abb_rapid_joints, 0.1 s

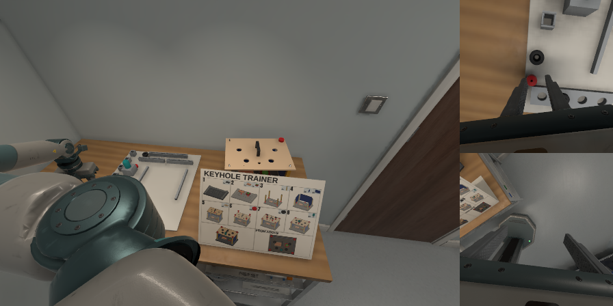R joints 129 47 -98 115 -57 98 -112, 466 -233 502, 0 0 -100, 0 -100 0, 128. L joints 91 128 -122 79 -84 59 5, -8 841 52, 1 0 -100, 83 -56 1, 40. Torso joints 837. Base. Head 47 41. Camera 109 64 720, 51 55 -66, 74 -68 0
T_ROB_R: MoveAbsJ [129.2,47.3,-98.0,115.0,-57.0,97.8,-111.9], vmax, fine, tool0;
T_ROB_R: g_MoveTo 128.0;
T_ROB_L: MoveAbsJ [91.1,127.9,-121.9,78.9,-83.7,59.3,5.4], vmax, fine, tool0;
T_ROB_L: g_MoveTo 40.3;
Set_torso [836.6];
Set_base [0.0,0.0,0.0];
Set_head [47.4,41.0];

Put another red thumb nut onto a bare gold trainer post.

T_ROB_L: MoveAbsJ [91.7,128.1,-122.8,77.0,-83.3,58.8,3.4], vmax, fine, tool0;
